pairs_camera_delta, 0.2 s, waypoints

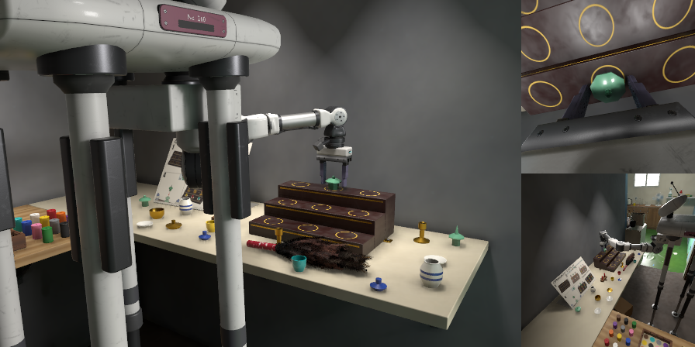R 251 28 1492, 1 98 20, -82 -11 57, 67. Base. Camera 485, -2 -98 -20

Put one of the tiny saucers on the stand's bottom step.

position x=+0 y=-6 z=-1 | base forward=+0 left=+0 turn_left=+0.0
